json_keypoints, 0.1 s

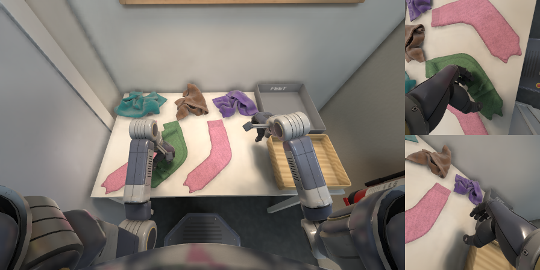R 466 -219 944, 0 0 -100, 100 1 0, 50, tips 15 14 125, 21 79 126, 4 79 125, -13 80 122, -27 82 110. L 363 172 857, -37 36 -86, -62 59 51, 62, tips 15 -9 125, 21 -84 126, 4 -89 125, -13 -85 122, -28 -87 109. Base. Head 0 58. Camera 102 -1 1509, 53 0 -85, 0 -100 0
{"right": {"points": [465.1, -219.2, 1063.7, 430.4, -219.6, 943.5, 500.9, -218.7, 943.8], "thumb": [14.6, 13.9, 124.7], "index": [21.4, 79.3, 125.8], "middle": [4.3, 79.4, 125.2], "ring": [-12.6, 79.7, 121.8], "little": [-27.4, 81.6, 109.7]}, "left": {"points": [406.8, 129.3, 960.0, 336.9, 196.5, 878.1, 388.2, 147.7, 835.8], "thumb": [15.1, -8.8, 124.5], "index": [20.6, -83.7, 125.5], "middle": [4.1, -88.8, 124.7], "ring": [-12.6, -85.0, 121.5], "little": [-27.5, -86.6, 108.9]}, "base": [0.0, 0.0, 0.000], "head": [-0.001, 1.012]}

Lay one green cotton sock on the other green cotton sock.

{"right": {"points": [465.0, -218.9, 1063.7, 430.6, -219.4, 943.5, 500.7, -218.4, 943.9], "thumb": [14.6, 14.0, 124.7], "index": [21.4, 79.4, 125.8], "middle": [4.4, 79.5, 125.1], "ring": [-12.6, 79.7, 121.7], "little": [-27.3, 81.8, 109.7]}, "left": {"points": [395.8, 140.8, 971.0, 334.8, 199.2, 876.6, 388.7, 147.7, 844.7], "thumb": [15.2, -8.8, 124.6], "index": [20.6, -83.9, 125.5], "middle": [4.1, -85.0, 125.3], "ring": [-12.6, -85.1, 121.5], "little": [-27.4, -87.1, 108.8]}}
